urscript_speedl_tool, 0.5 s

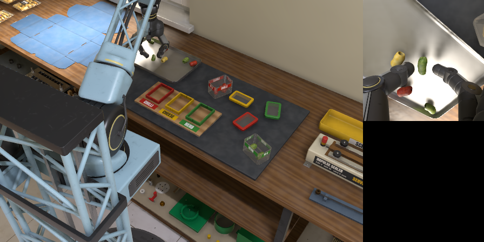R -130 1070 1508, 2 100 -1, -100 2 7, 33, tips 0 -29 176, 30 123 158, 0 27 178, -30 125 157. Base. Camera 1119, 0 70 71, 100 0 0

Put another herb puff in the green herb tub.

speedl(in_tool([0.001, 0.001, 0.016, 0.00, 0.00, 0.00]), a=5)
rq_move(200)
set_thumb([0.000, 0.000, 0.000])
set_index([0.000, 0.000, 0.000])
set_middle([0.000, 0.000, 0.000])
set_ring([0.000, 0.000, 0.000])
set_base([0.000, 0.000, 0.000])
